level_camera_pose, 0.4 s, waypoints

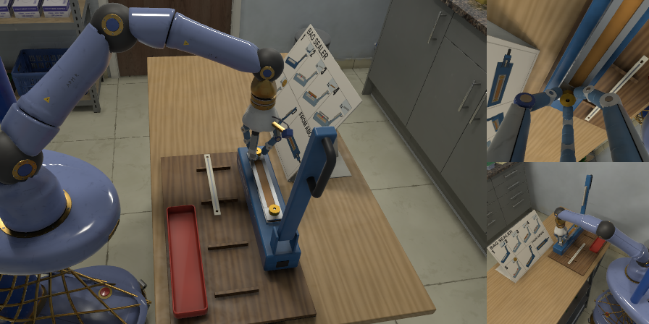R 83 711 808, 0 100 0, -98 0 -19, 24, tips 0 -19 147, 17 10 147, -19 11 147. Base. Camera 818, 4 68 73, 100 -7 0
R521678452500600500402500481024t500500500i500500500m500500500 B500500500

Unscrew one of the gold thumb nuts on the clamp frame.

R521678452500600500405500469004t500519491i478488487m522487487
